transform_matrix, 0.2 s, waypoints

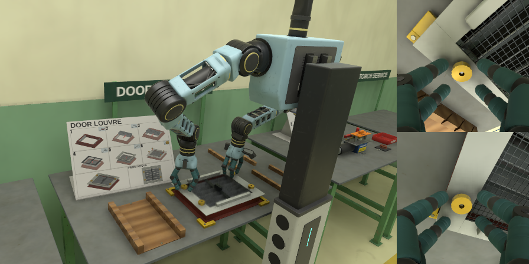R 234 39 60, 8 3 -100, -35 94 0, 33, tips 18 -25 131, 19 25 131, -19 24 131, -19 -24 131. L 232 292 61, -7 5 -100, -69 -72 1, 33, tips 19 24 131, 19 -25 131, -19 -24 131, -19 24 131. Base. Camera -606 924 685, 73 -59 -35, -60 -79 9
right matrix: -0.933 -0.349 0.083 0.234 -0.348 0.937 0.031 0.039 -0.089 0.000 -0.996 0.060; gripper: 0.033; thumb: 0.018 -0.025 0.131; index: 0.019 0.025 0.131; middle: -0.019 0.024 0.131; ring: -0.019 -0.024 0.131
left matrix: 0.718 -0.693 -0.067 0.232 -0.691 -0.721 0.055 0.292 -0.086 0.007 -0.996 0.061; gripper: 0.033; thumb: 0.019 0.024 0.131; index: 0.019 -0.025 0.131; middle: -0.019 -0.024 0.131; ring: -0.019 0.024 0.131
base: 0.000 0.000 0.000

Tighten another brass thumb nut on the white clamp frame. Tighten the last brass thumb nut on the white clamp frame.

right matrix: -0.594 -0.803 0.045 0.235 -0.801 0.596 0.065 0.048 -0.079 0.002 -0.997 0.060; index: 0.019 0.025 0.132; ring: -0.019 -0.023 0.131
left matrix: 0.992 -0.085 -0.093 0.222 -0.085 -0.996 0.006 0.290 -0.093 0.002 -0.996 0.061; middle: -0.019 -0.023 0.131
